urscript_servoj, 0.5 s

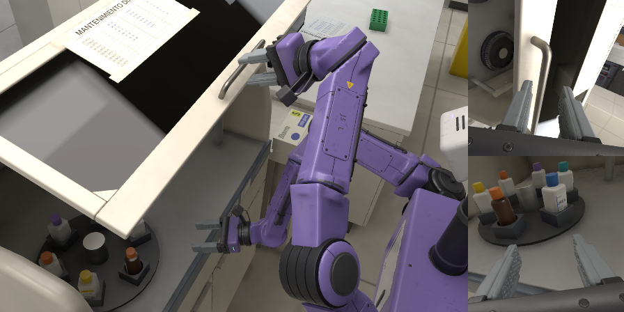R joints 106 10 25 103 -35 73 134, 610 -68 80, 91 34 -24, 35 -94 0, 66. L joints 138 1 103 65 -68 -105 4, 503 -94 663, 85 -19 -49, 49 -2 87, 35. Torso joints 834. Camera 252 587 1132, 27 -66 -70, -91 -42 5
servoj([1.8586, 0.1831, 0.4434, 1.7931, -0.6070, 1.2716, 2.3390]) # right
rq_move(75) # right
servoj([2.4151, 0.0217, 1.7972, 1.1328, -1.1906, -1.8310, 0.0615]) # left
rq_move(160) # left
set_torso([0.834])

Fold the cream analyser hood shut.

servoj([1.9043, 0.3974, 0.1906, 2.0034, -0.9971, 1.4871, 2.3810]) # right
servoj([2.3935, 0.0153, 1.7860, 1.1261, -1.2179, -1.8041, 0.0475]) # left
